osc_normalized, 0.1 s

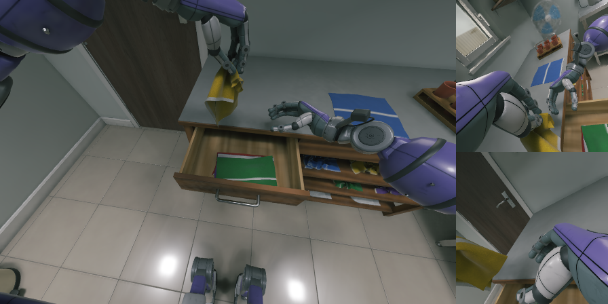R 525 -80 906, -7 93 -35, 100 7 0, 55, tips 15 12 124, 21 82 125, 4 82 125, -13 82 122. L 496 46 1064, 11 -18 -98, -50 84 -21, 0, tips 22 -45 122, 25 -59 126, 5 -55 126, -13 -50 122. Base. Head 8 56. Camera 177 10 1226, 55 8 -83, 14 -99 0

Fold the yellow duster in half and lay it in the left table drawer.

[0.021, -0.001, 0.012, -0.003, 0.001, 0.025, -0.11, 0.000, 0.000, 0.000, 0.000, 0.000, 0.000, 0.000, -0.007, 0.000, 0.000, 0.000, 0.000, -0.002, -0.001, -0.002, 0.000, -0.001, -0.081, 1.00, 0.000, 0.000, 0.000, 0.000, 0.000, 0.000, 0.000, 0.000, 0.000, 0.000, 0.000, 0.000, 0.000, 0.000, 0.000, 0.000, 0.000]
